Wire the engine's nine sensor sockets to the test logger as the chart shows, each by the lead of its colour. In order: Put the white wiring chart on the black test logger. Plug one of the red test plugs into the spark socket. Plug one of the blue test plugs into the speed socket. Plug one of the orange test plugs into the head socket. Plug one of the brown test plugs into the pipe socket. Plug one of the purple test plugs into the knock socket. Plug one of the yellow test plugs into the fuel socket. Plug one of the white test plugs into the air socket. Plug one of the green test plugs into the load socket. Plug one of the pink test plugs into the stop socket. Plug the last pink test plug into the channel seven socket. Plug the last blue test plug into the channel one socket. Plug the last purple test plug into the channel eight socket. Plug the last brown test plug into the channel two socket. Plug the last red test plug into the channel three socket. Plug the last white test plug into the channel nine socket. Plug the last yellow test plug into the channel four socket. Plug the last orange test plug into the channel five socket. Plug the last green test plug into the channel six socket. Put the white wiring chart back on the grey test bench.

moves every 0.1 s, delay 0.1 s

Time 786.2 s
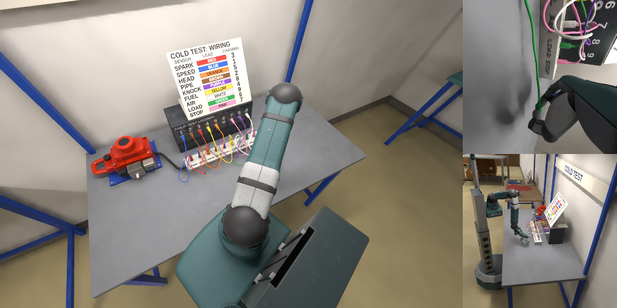C553 R561702405571562535459496591003t519533606i519558607m506545562e537579359 E454554

hold
hold
R500491500
R500481500
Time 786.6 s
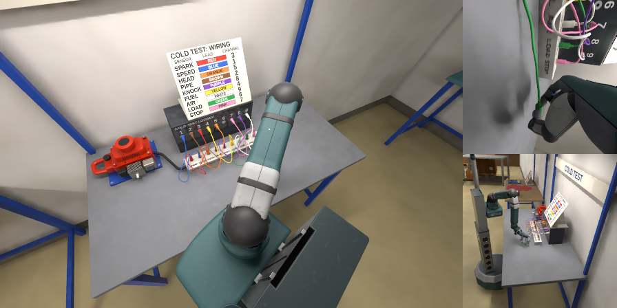C553 R561702405571562535459496591003t519533606i519558607m506545562e537579359 E454554

R497470501498498498500
R492461503497495496500
R485453507494490491500
R479450509492486487500t499505497m500500501
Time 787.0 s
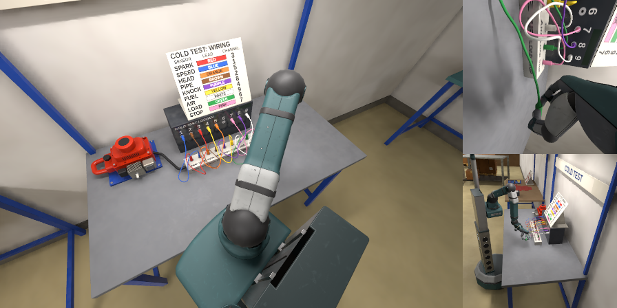C553 R559687407572560537454501589003t519533606i519558607m506545562e534567353 E454554

R475452511491484486500t499507496i501493497
R474457511491483485500t499508495i501492496
R474464510491482484500t500510494i502490495
R473471510491482484500t500511493i502489494
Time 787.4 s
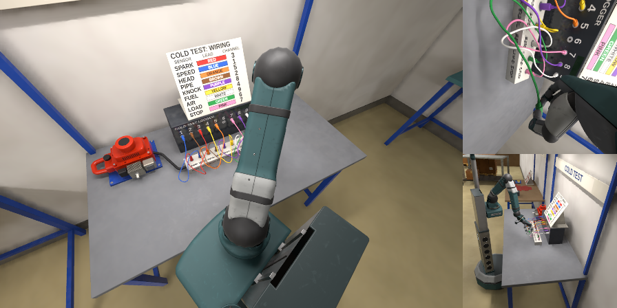C553 R548667411573549548436524573003t518534606i518558607m506545563e524549341 E454554

R472479510491481484500t501513492i503487493
R471485509492481484500i502486492
R471491508493481485500t501517490i503484491
R471496507493480484500
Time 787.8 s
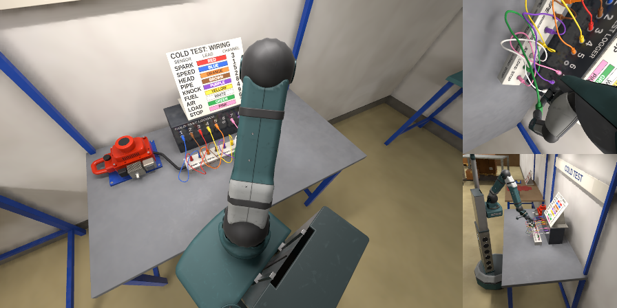C553 R536658416568538562428549549003t518534606i518558607m506545563e516542333 E454554

R470500507493480484500
R469501507493479484500
R469503506494479484500
R469504505495479484500
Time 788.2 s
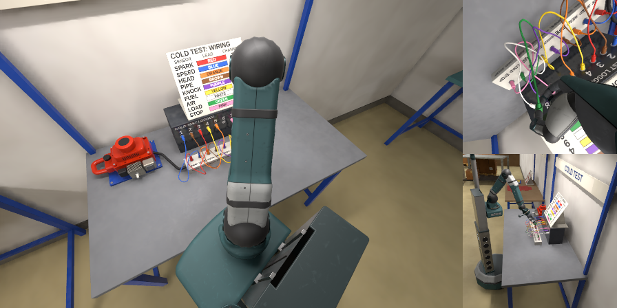C553 R525658419557531576430567525002t517534606i520558608m506545563e512542332 E454554

R470506504495479484500
R470508504495479484500
R469510504495479485500
R469513505496479486500
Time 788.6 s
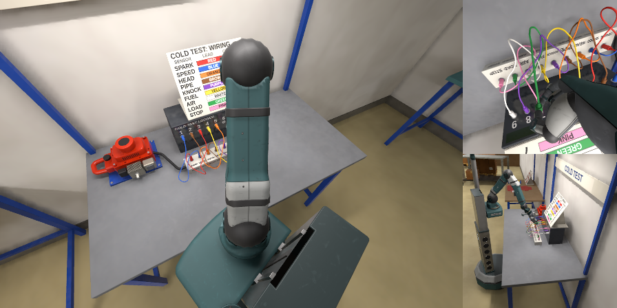C553 R510661422535525590448585496002t517534606i520558608m506545563e507543335 E454554

R471521508497481487500
R473529513498484490500
R479533517499490494500
R485531519499495498500
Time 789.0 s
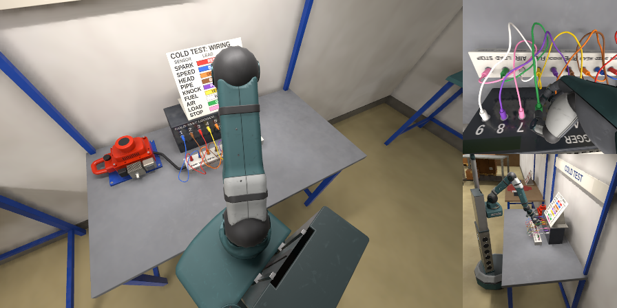C553 R498671426515525596466592481002t517534606i520558608m506545563e502549342 E454554

R488521518
R491511515i502483489
R495504509
hold
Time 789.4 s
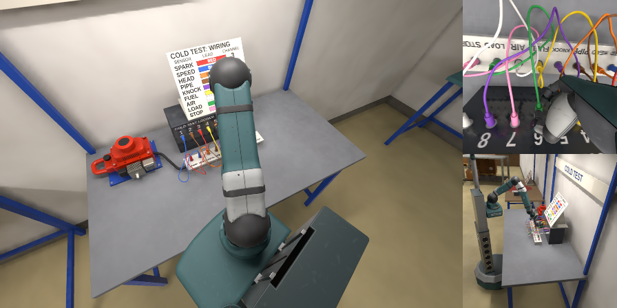C553 R494679433512526596467592480003t517534606i519558609m506545563e499558350 E454554

R499500501500500500500
hold
R500499501500501501500
R500499504496504503500
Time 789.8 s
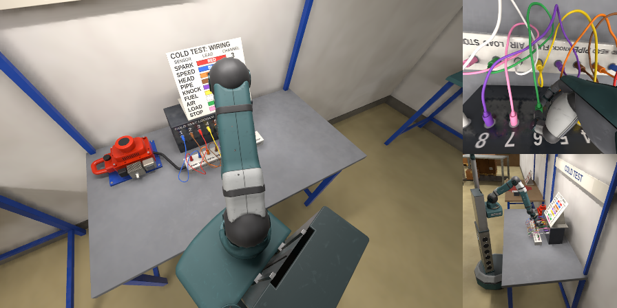C553 R493679434512526596467592479003t517534606i518558609m506545563e499559351 E454554

R499498506493507505500
R498498507495506504500
R497499506
R497500505
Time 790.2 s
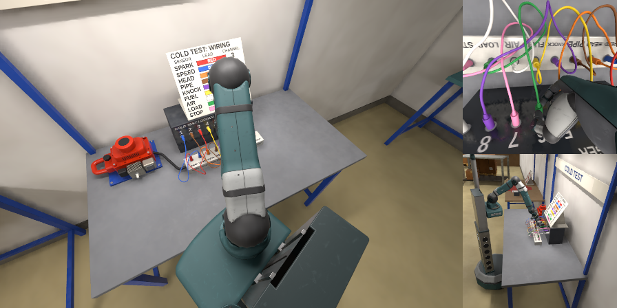C553 R493679436517532593461589476003t517534606i518558609m506545563e499559351 E454554

R498499504
R499499503
hold
R499500502499500500500
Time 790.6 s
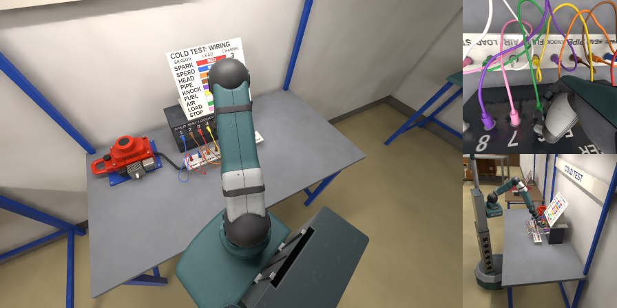C553 R492679437517532593461589476003t518534607i518558608m506545563e498559351 E454554

hold
hold
hold
hold
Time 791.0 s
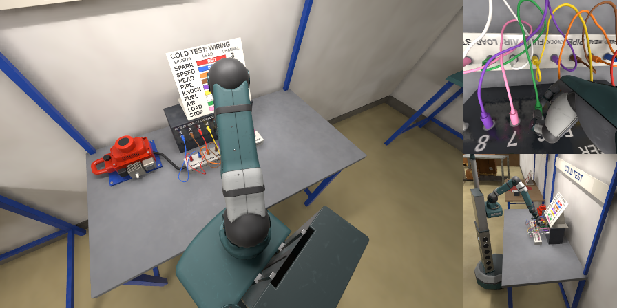C553 R492679437517533593462589475003t518534606i518557608m506545563e498559351 E454554

R500500503
R499499504
R499499504
R498498505
R498498506
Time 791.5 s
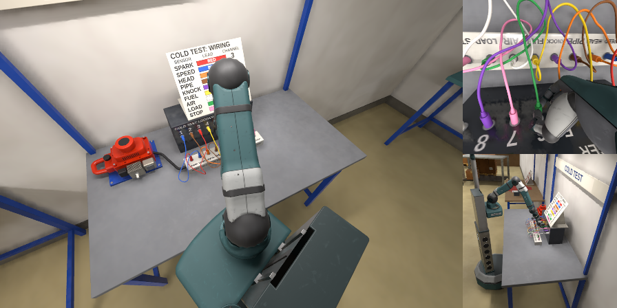C553 R492679437517533593462589475002t518534606i518557608m506545563e498559351 E454554

R498497507
R497497508
R497497509
R497498510
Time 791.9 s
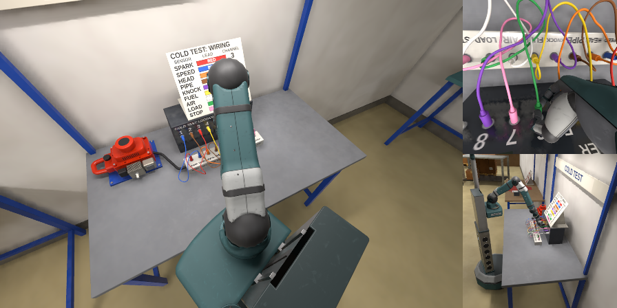C553 R491679438516533593462589475002t519534606i518557608m506545563e498560352 E454554

R498498509
hold
hold
R501498504t501517491
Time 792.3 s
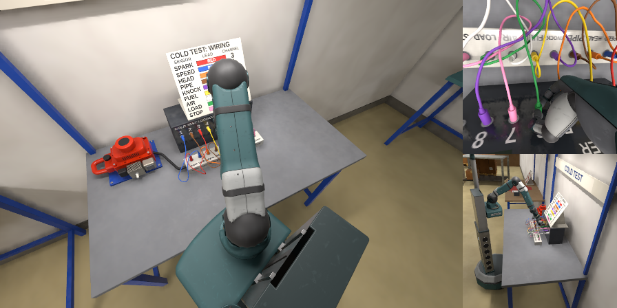C553 R490678439516533593462589475002t519534606i518557608m506545563e497560352 E454554

R502498501t500512495i502490494m500499503
Rt499502499i500501498m500500506
R502498499t498495499i499509499m500499510
R501497492t499494500i499510500
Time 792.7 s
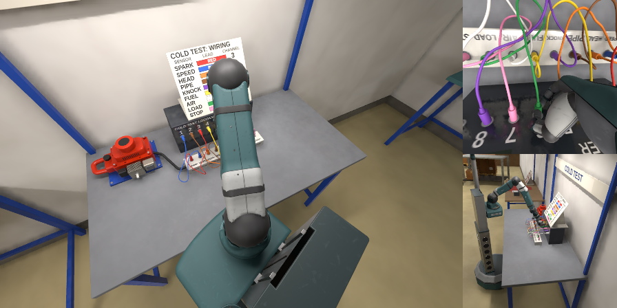C553 R491678438516533593462589475002t519534607i518558608m506544566e498559351 E454554

R499494484500500500500t499492500i499508500m500499507
R498483477500499500500t500496500i500503500m500500504
R500472473t500499500m500500503
R511470472500505503500i500499500
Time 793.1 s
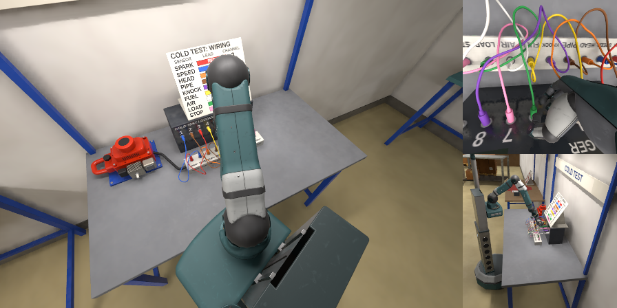C553 R491675432515532593462589475014t517527606i517568607m506544576e498555347 E454554

R524473472501510505500
R538481473501516507500m500500498
R547486473502520509500
R552488472503522510500
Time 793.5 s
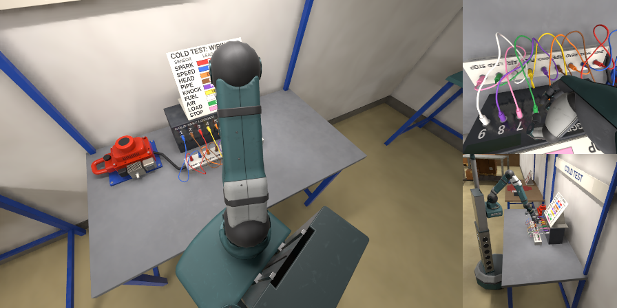C553 R500664420526533591453587482013t517527606i517567608m506544576e503544336 E454554

R553489471503523509500
R553489472503523509500
R552489474504523509500
R547490477504521508500
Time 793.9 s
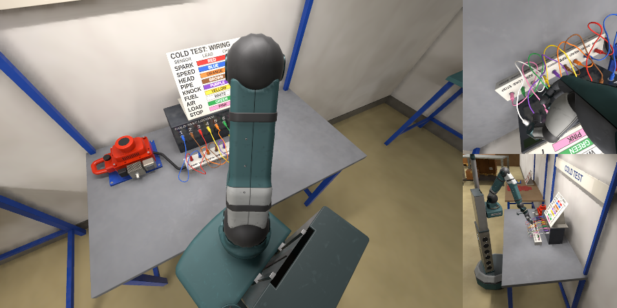C553 R523659408549534580439579504013t518527606i517567607m506544575e511538326 E454554

R540492480503518506500
R529495485502513504500
R518497491501508502500
R509498496501504501500
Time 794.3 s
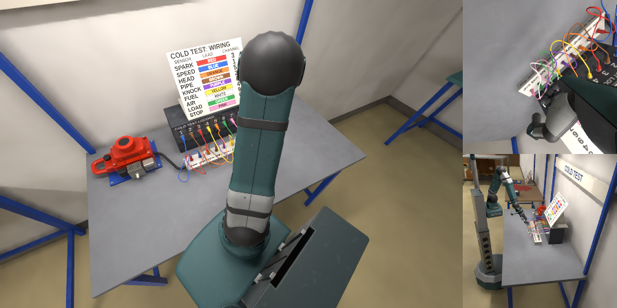C553 R539655399564536567435572524013t518527606i517567607m506544575e515535320 E454554

hold
hold
hold
R501500500
hold
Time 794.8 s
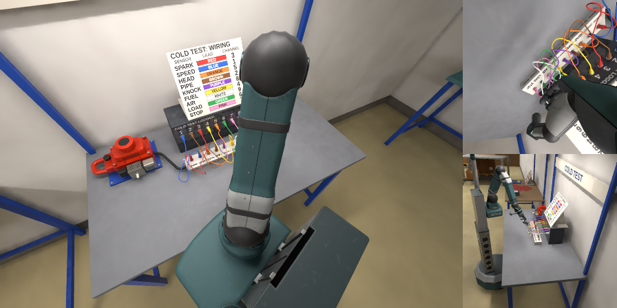C553 R541655398566536565435571527013t518527606i517567607m506544575e516535319 E454554

R501500500
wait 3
R500498500
R500494500e500493500
R500487500e500486501
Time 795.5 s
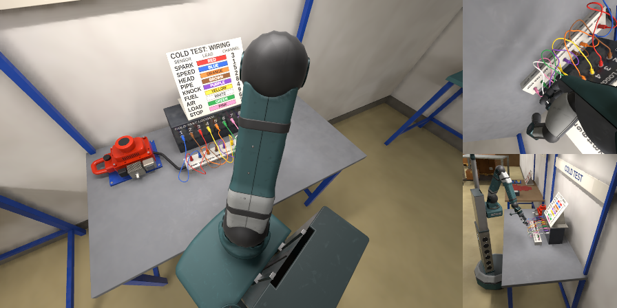C553 R541655398566536565435571527013t518527606i517567607m506544575e516535319 E454554

R500481500e500480500
R500476500e499478496
R500474500e499477494
R500476500e499478497
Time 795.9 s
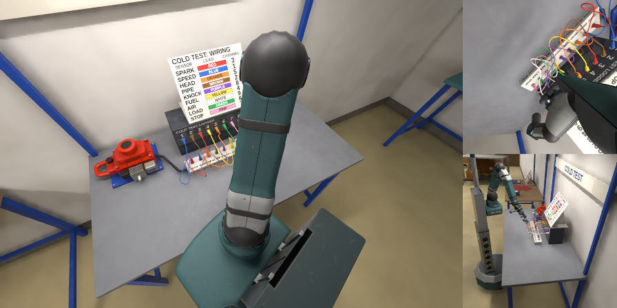C553 R541654398566536565435571527013t518527606i517567607m506544575e516534318 E454554

R500479500e500479500
R500480500e500479501
R500480500e500479501
R500480500e500479501
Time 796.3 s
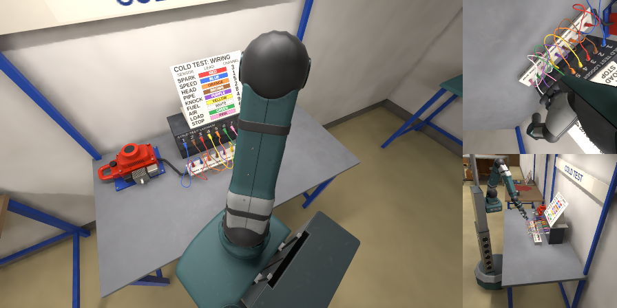C553 R541653398566536565435571527013t518527606i517567607m506544575e516534317 E454554

R500480500e500480501
R501480500e500479500
R501479500e500479499
R500479500e500480500
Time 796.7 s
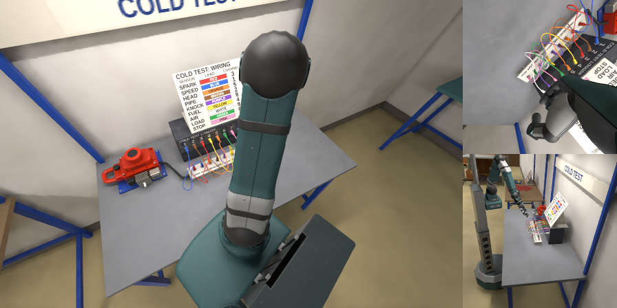C553 R541653398566536565435571527013t518527606i517567607m506544575e516534317 E454554

R500481500e500480501
R500485500e501482505
R500491500e501487506
hold
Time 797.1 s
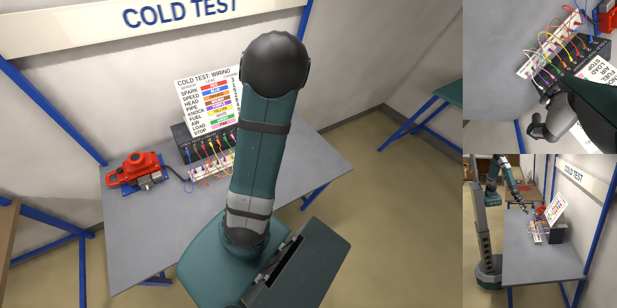C553 R542654398567536565435571527013t518527606i517567607m506544575e516534318 E454554

hold
hold
hold
hold
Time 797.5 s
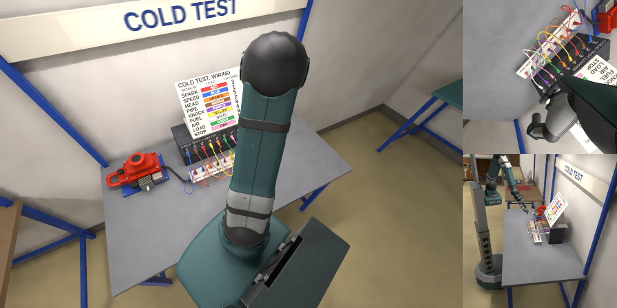C553 R541655398566536565435571527013t518527606i517567607m506544575e516535319 E454554

B500500497
B500500485
B500500467
R501500500 B500500451
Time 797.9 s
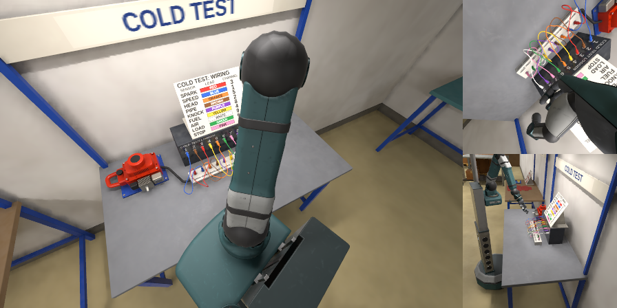C553 R541655398567536565435571527013t518527606i517567607m506544575e516535319 E454554

B500500440
R501500500 B500500434
B500500435
B500500441
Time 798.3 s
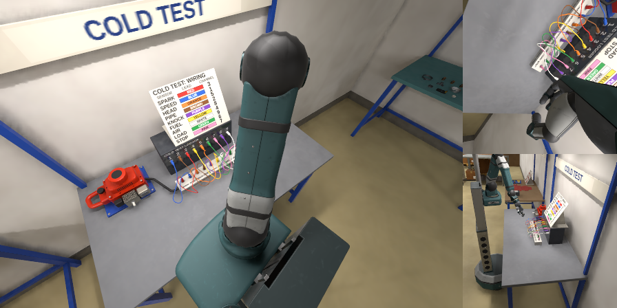C553 R542655398567536565435571527013t518527606i517567607m506544575e516535319 E454554

B500500453
B500500469
R499499500 B501500487
B510500498
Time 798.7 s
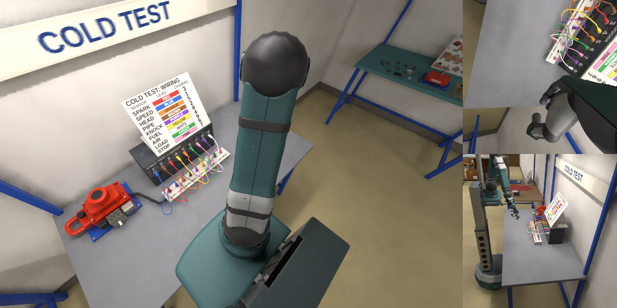C553 R542655398567536565435571527013t518527606i517567607m506544575e516535319 E454554

B525500501
B539500501
B547500501
B548500501
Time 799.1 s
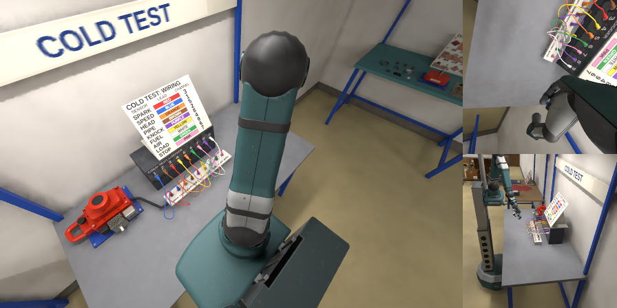C553 R541655398566536565435571527013t518527606i517567607m506544575e513535322 E454554

B540500501
B524500500
hold
hold
